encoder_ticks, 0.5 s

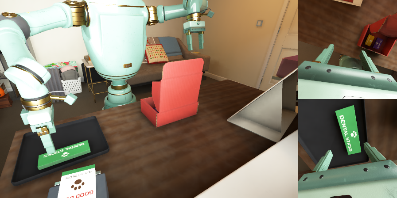R joints 82 58 -95 65 114 -83 -50, 521 -483 73, -1 -1 -100, 99 -15 -1, 92. L joints 112 53 -97 118 116 -100 96, 481 224 287, 26 0 -96, 0 -100 0, 76. Torso joints 319. Base. Camera 1007 -458 404, -72 53 -45, 59 81 0
2979,2704,962,2790,3340,1106,1484,92,3318,2649,942,3389,3366,915,3140,76,319,0,0,2048

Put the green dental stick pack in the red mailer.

2912,2601,979,2657,3324,1168,1416,76,3318,2649,942,3390,3366,915,3140,76,319,0,0,2048
